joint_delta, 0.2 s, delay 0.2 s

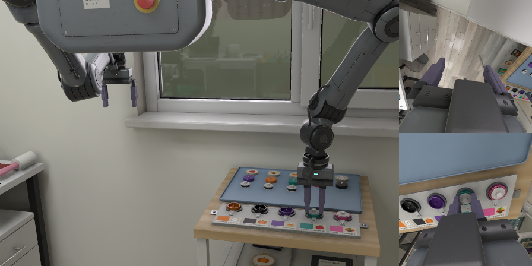R joints 50 67 -111 98 -32 -22 121, 261 -409 35, 0 0 -100, -15 -99 0, 27. L joints 34 -5 11 73 -32 -109 25, 599 229 264, 0 0 -100, 0 -100 0, 94. Torso joints 699. Base. Camera -943 -260 586, 95 13 -27, 12 -99 -4

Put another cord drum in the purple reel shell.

R509513506519485495503500 B500500500
